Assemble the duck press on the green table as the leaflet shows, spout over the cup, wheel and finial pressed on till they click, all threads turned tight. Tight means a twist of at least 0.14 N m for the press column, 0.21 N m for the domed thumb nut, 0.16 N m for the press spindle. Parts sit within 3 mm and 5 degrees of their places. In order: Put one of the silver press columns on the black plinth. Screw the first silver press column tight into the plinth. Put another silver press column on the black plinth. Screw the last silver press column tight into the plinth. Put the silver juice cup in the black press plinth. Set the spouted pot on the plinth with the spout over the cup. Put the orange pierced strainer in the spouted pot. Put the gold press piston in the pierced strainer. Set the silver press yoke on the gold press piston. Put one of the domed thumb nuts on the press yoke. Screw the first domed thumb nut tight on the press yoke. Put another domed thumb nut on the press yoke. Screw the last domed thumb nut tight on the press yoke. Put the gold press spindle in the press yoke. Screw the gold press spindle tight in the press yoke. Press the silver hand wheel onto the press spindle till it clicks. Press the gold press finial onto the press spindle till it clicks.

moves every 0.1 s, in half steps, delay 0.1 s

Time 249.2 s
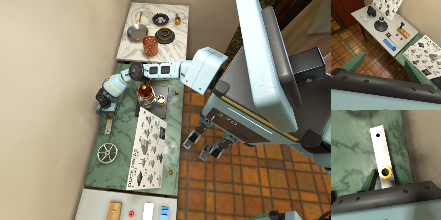C568 R402758340498591459400499504050e467667375 L574639202442574466449500586110e669636200

R500500502500500500460
R500500500500500500460
R500500500500500500490
R500500500500500500490
R500500500500500500490
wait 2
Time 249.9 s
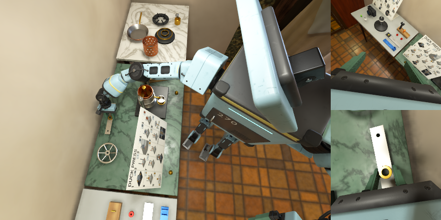C568 R402758340498591459400499504036e467667375 L574639202442574466449500586110e669636200

hold
hold
R500488498
R502474494
R507450478
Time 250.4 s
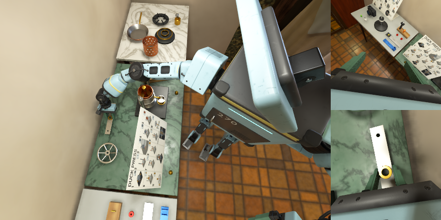C568 R402758340498591459400500504036e467666376 L574639202443574466449500586110e669636200

R516430461498498502500
R526414447
R529412439498496500500
R529414435
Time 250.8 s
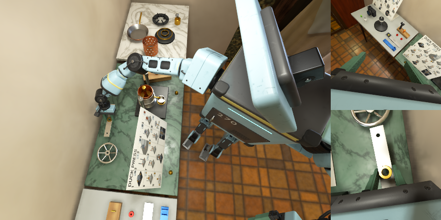C568 R406744330498591460400499503036e466653384 L574638203442574466449500586110e669636200

R531420433498496498500
R529418433
R529418433496496500500
R531420435496496500500
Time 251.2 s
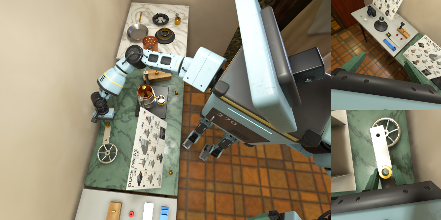C568 R412728316500591460400500500036e465648386 L574639202443574466449500586110e669636200

R531420433498496500500
R531420433498496500500
R531418431498496500500
R531422435498496500500
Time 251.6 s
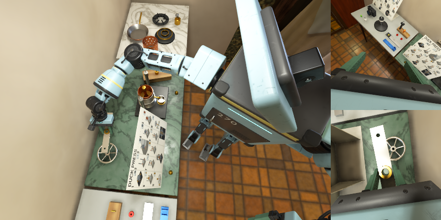C568 R418712301500591459400499498036e464646382 L574639202443574466449500586110e669636200

R531420433496496500500
R531420433498496500500
R531418433498496500500e486492455
R531420433498496500500e488490453
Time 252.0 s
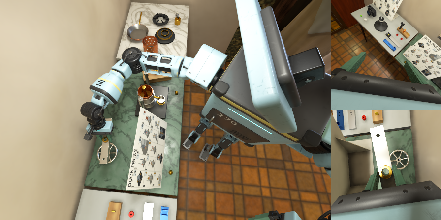C568 R423698288501591459400499495036e462647377 L574639202443574466449500586110e669636200

R529422435498496500500e488492449
R527428439498496500500e490492448
R524436449498496500500e492490454
R518448463e497490468
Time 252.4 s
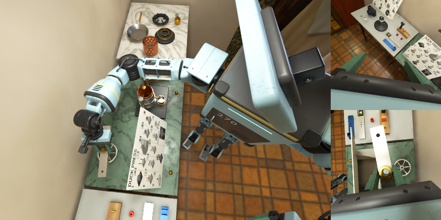C568 R430681272503591459400500492036e459644363 L574639202443574466449500586110e669636200

R513468479e497494480
R506482492e500498492
Re500500498
hold
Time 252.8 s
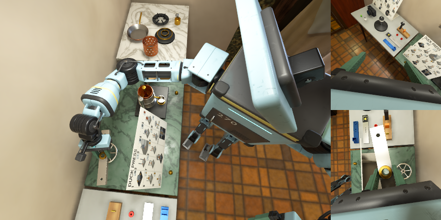C568 R432677267503591459400500492036e458644360 L574639202443574466449500586110e669636200

R502494502
hold
R502492502498500500500
E508500
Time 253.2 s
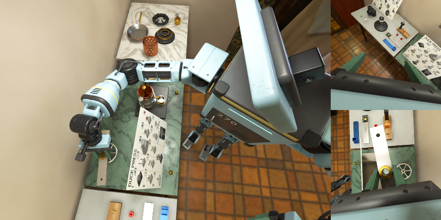C568 R432677267503591458400500492036e458644360 L574639202442574466449500586110e669636200

E529500
E560500
E593500
E621500
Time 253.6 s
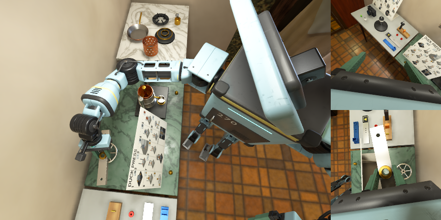C568 R432677267503591458400500492036e458644360 L574639202442574466449500586110e669636200

E639499
E644499
R502490501 E636500
E616500
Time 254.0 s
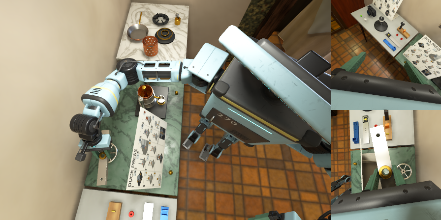C568 R432677267503591458400500492036e458644360 L574639202443574466449500586110e669636200

E585500
E550500
hold
hold
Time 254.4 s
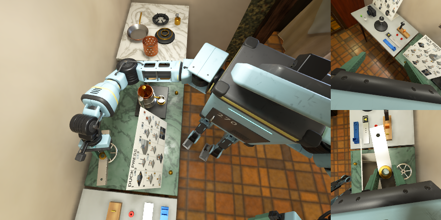C568 R432676267503591458400500492036e458644360 L574639202443574466449500586110e669636200

hold
hold
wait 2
B499499498
B496496490
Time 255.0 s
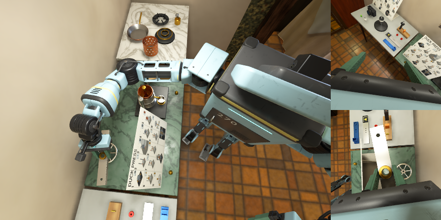C568 R432676267503591458400500492036e458644360 L574639202442574466449500586110e669636200

B490490476
B483483460
B477478447
B472474437
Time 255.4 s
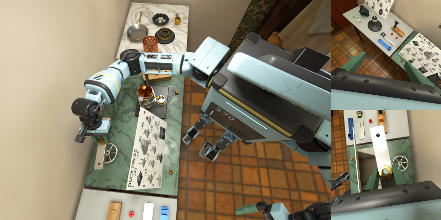C568 R426677294498591458400500503036e462644384 L560639214439574473459500591110e654636202

B470472432
B470472431
B471474434
B474477442
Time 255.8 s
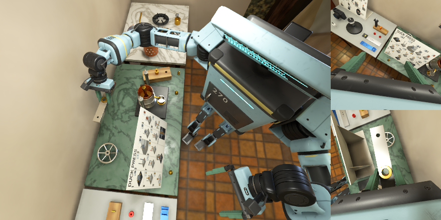C568 R422677343491591459402500521036e473644418 L539639239435574484476500597110e633636208

B479481453
B486486466
B493493482
B497497492
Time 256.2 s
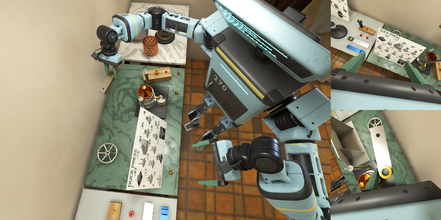C568 R426676377485590460406500534036e488644448 L528638259433574492489500599110e614636216

B498494489
B496487478
B493480465
B490475455
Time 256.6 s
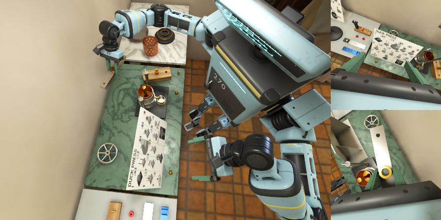C568 R427676391483591462408499540036e494644461 L521639267433574497495500600110e604636221

B488471447
B487468443
B486467440
B486467440
